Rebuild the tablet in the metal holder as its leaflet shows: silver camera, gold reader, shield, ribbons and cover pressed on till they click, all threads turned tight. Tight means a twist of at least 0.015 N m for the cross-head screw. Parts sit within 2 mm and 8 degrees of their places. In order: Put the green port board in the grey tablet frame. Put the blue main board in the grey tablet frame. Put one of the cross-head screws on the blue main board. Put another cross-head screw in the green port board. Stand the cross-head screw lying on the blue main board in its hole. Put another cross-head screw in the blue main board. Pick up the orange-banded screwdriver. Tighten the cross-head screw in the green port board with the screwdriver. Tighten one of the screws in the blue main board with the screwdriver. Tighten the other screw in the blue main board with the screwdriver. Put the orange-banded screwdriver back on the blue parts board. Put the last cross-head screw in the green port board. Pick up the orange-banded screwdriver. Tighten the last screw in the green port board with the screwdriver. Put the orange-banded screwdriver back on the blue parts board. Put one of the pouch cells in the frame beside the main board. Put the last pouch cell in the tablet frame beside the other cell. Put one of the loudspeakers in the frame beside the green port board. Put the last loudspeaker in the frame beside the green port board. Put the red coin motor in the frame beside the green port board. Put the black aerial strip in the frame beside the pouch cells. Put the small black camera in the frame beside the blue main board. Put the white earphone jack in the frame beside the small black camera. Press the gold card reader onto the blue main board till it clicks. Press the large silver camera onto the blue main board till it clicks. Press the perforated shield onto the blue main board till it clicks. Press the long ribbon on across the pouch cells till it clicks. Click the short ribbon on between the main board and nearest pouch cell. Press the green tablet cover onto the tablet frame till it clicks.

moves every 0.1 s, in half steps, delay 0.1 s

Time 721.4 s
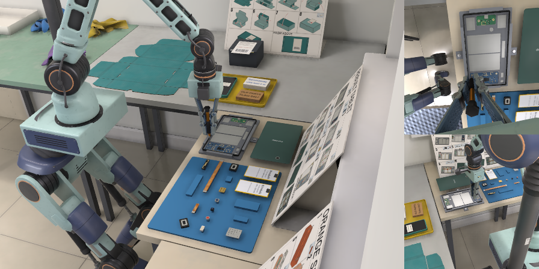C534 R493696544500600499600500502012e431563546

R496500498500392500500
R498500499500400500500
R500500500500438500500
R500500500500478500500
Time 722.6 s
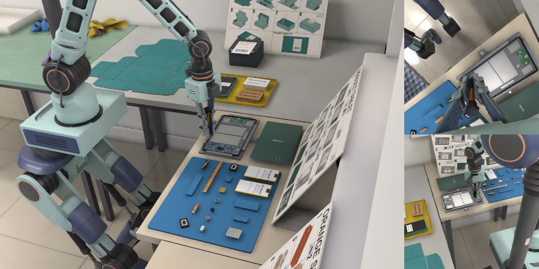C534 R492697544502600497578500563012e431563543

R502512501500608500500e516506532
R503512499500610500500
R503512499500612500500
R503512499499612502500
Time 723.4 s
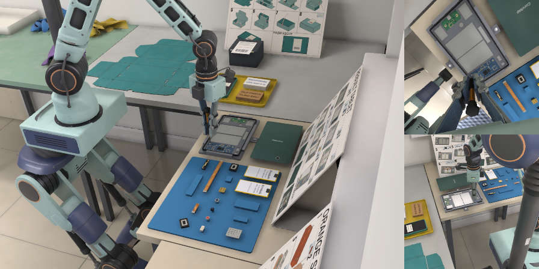C534 R493697544498600499557500418012e434564553

R500512496499610502500
R497512496499610502500
R497512496499612502500
R497512496499610502500e509506527
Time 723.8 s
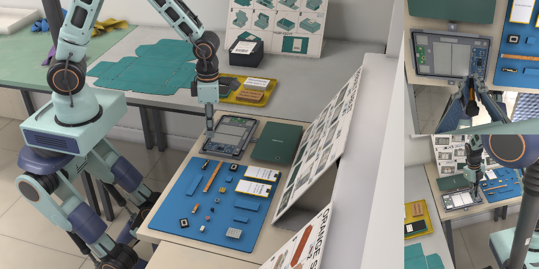C534 R494697543498600502477501403012e435565556

R495512497499610502500e508506529
R493514497497610501500e505506527
R493514497499612502500e505506527
R493514497499610502500
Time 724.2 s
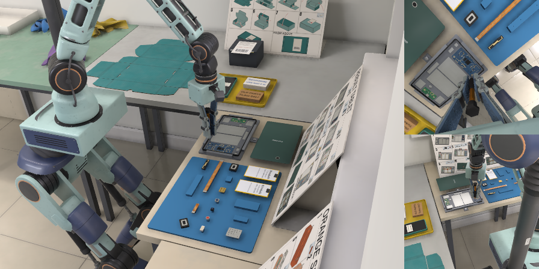C534 R493697542501600504413502451012e435565561

R494514499499610502500
R494514499499612502500
R496514500499612502500
R496514500498610504500
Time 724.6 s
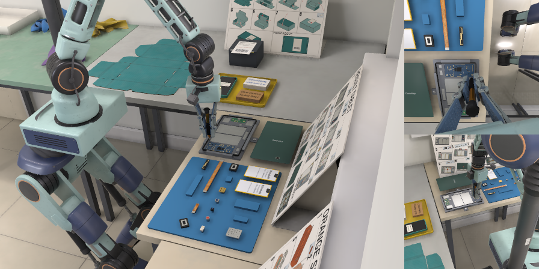C534 R492697542504600504405502532012e434566567

R495512502499612502500
R496512503497610501500e505518554
R497512501497610501500e509524560
R499512502499602502500
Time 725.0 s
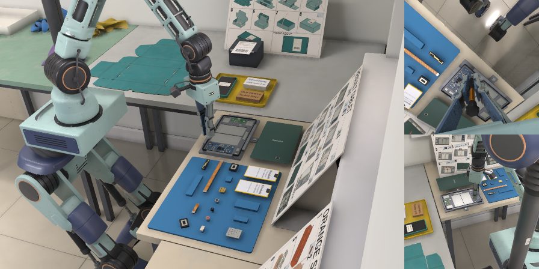C534 R492697543505600501460501592012e434568577

R500512500499564502500
R501512498497524501500
hold
R499512497
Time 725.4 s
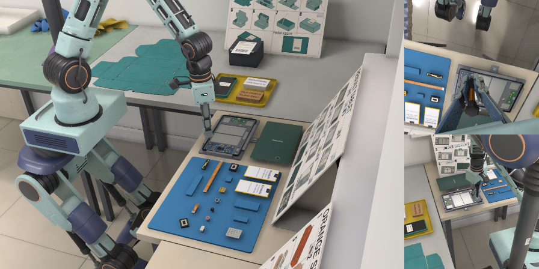C534 R492697543505600500488501599012e434570581

R499510497
R500502500499500502500
R500494500499492502500
R500492500499454502500
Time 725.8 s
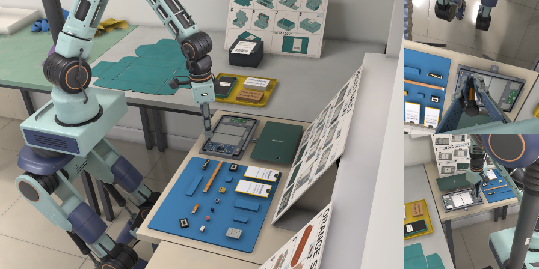C534 R492697543504600500485501599012e434570581

R501494498499414502500
R504498497500394500500
R504500497502392501500
R503500499502394501500
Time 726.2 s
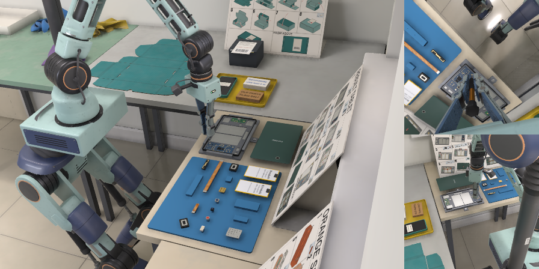C534 R492696542503600501423501564012e433566572

R503500499500392500500
R503500499500392500500
R503500499500392500500
R503500499500392500500e502498477
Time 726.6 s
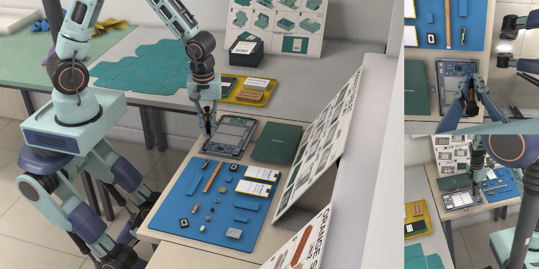C534 R493696542501600502401501487012e434565564

R502500501500392500500
R503500504500392500500
R504500502502394501500
R501500503502392501500
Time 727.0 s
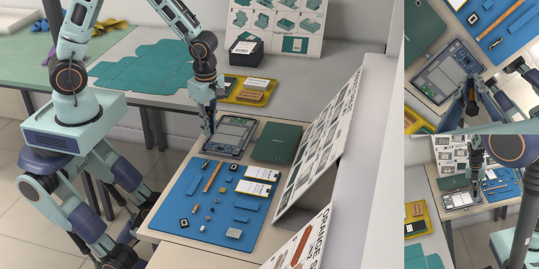C534 R493696543499600502442501418012e434564559

R501500503500392500500
R500500504500392500500
R500500504500390500500
R500502504500392500500e496498489
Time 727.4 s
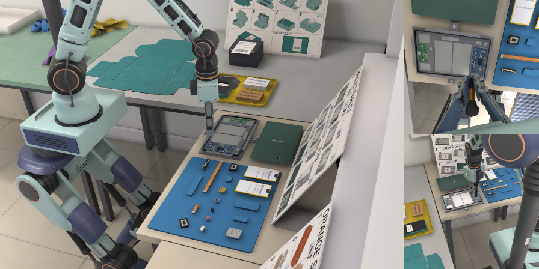C534 R493696543498600500521501402012e434564555

R498500504500392500500
R498500504500392500500
R497500501500392500500
R499500502500392500500
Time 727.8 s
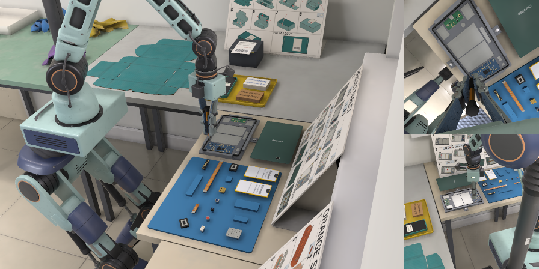C534 R493696544499600498587500450012e433563551

R497500501500394500500
R497500501500392500500
R497500501500390500500
R496500498500392500500
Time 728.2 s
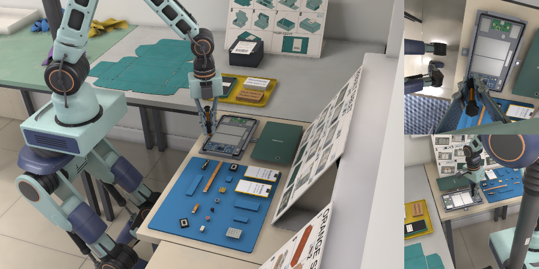C534 R492696544501600497596500530012e431563547

R497500496500400500500e492496485
R498500499500438500500
R499500502500480500500
R500500500500496500500
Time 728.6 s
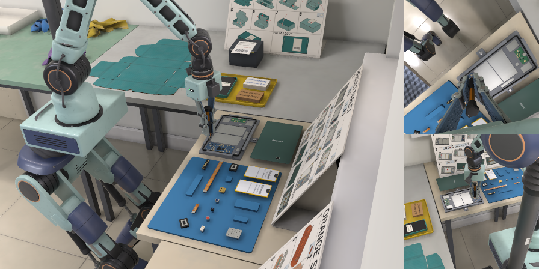C534 R492696544502600497571500570012e430562545

hold
hold
R501504498
R499508497
R499510497
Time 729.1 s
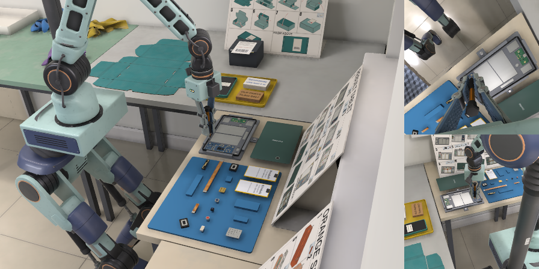C534 R492696544502600497571500571012e431563544

R500508500500508500500
R500510500500546500500
R502512501500586500500
R503512499500604500500
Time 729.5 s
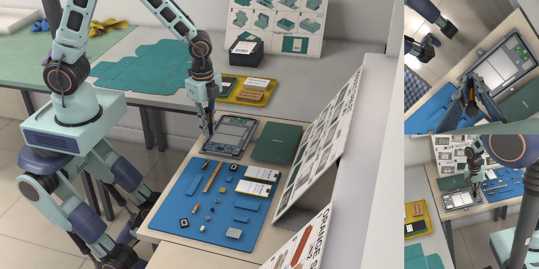C534 R492697544502600497586500552012e432563546

R503512499500608500500
R503512499498610499500
R503512499497610501500
R502514496499608502500
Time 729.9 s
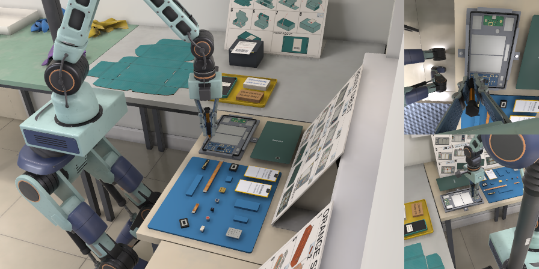C534 R493697544500600497596499473012e434564551

R500514496500608500500e515508525
R500514496498608499500e513508528
R500516496497608501500
R500516496499608502500
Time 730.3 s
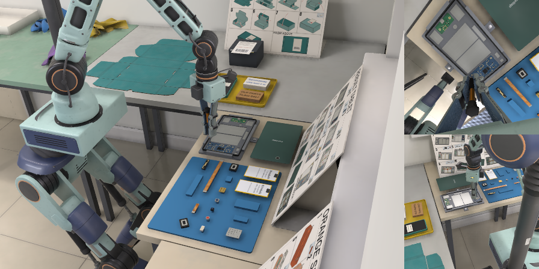C534 R493697543498600499547500412012e435565556

R497518496499610502500
R497518496499610502500
R496520498497608501500
R495522497497608501500
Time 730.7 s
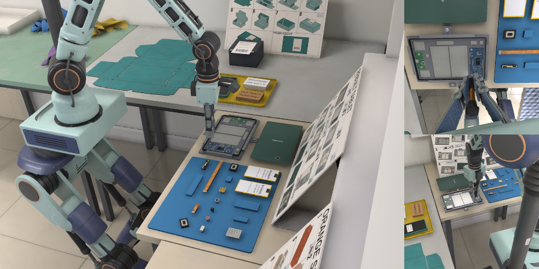C534 R494697543498600502467502406012e436565559

R493522497497608501500e511510532
R493522497499610502500e510512534
R495522497499610502500
R494522499498608504500
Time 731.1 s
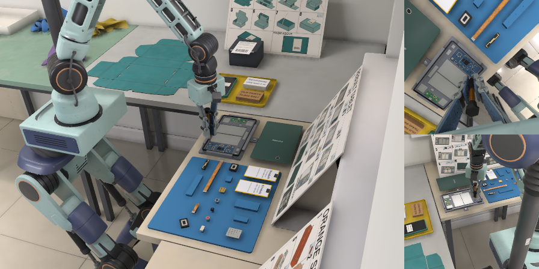C534 R493697542501600504409502459012e435566565

R494522499496610503500
R494522499497610501500
R496522500497608501500
R497522501499610502500
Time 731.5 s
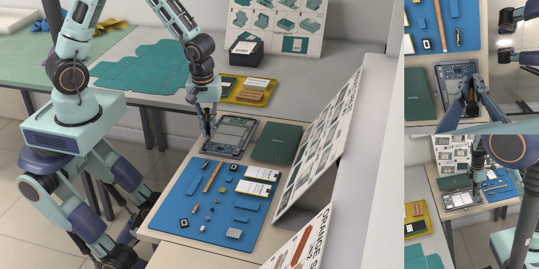C534 R492697542504600504408502539012e435567571

R497522501499610502500e512524557
R496522503497610501500e512528562
R498522504496602503500
R499522502498564504500
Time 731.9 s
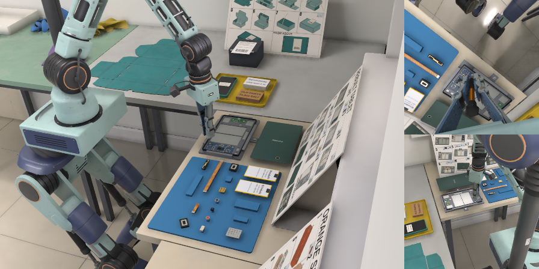C534 R492697543506600501465501594012e435570582

R500522500499524502500
hold
hold
R499508502
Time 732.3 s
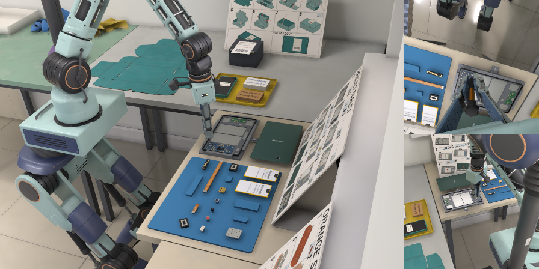C534 R492697543505600500483501599012e435571583

R499496502499500502500
R499492502
hold
hold
